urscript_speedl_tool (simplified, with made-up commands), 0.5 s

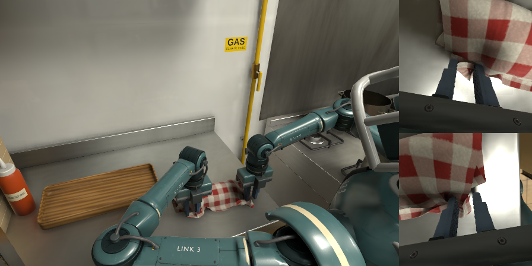R 188 623 597, -1 100 0, 94 0 35, 22. L -13 621 531, -1 100 0, 94 0 35, 24. Base. Camera 646, 1 53 85, 100 -2 0

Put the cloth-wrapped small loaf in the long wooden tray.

right: speedl(in_tool([-0.040, 0.028, -0.089, 0.00, 0.00, 0.00]), a=5)
right: rq_move(172)
left: speedl(in_tool([0.005, 0.027, -0.080, 0.04, 0.05, -0.48]), a=5)
left: rq_move(152)
set_base([0.000, 0.000, 0.000])
